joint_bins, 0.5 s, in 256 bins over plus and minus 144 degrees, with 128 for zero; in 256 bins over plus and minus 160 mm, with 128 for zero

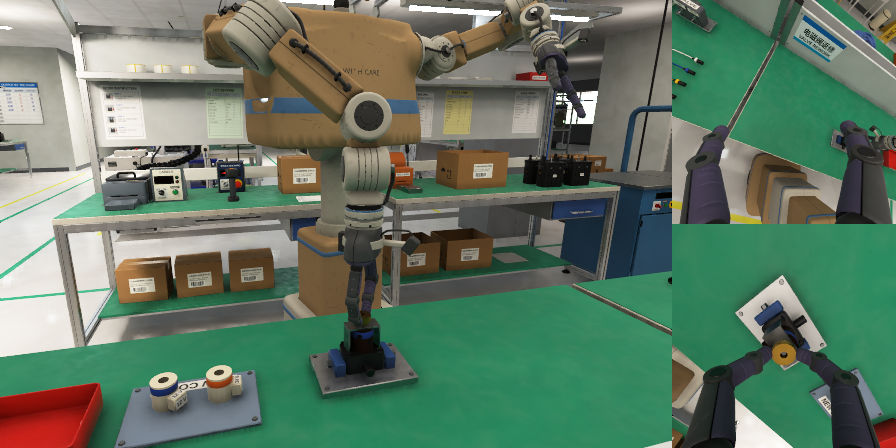R joints 87 8 -133 70 -48 11 -152, 430 -188 109, 0 -1 -100, 63 -77 0, 24, tips 0 -21 146, 0 20 146. L joints 15 107 8 138 -58 6 -106, 370 372 455, 60 -21 -77, 16 -91 37, 126, tips 0 75 146, 0 -74 147. Torso joints 660. Base. Camera 955 -515 419, -85 46 -25, 47 88 0

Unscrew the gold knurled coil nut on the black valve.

124 131 139 126 120 123 163 79 128 118 129 128 139 129 128 128 128 128 128 128 128 255 128 128 128 128 128 128 128 128 128 128
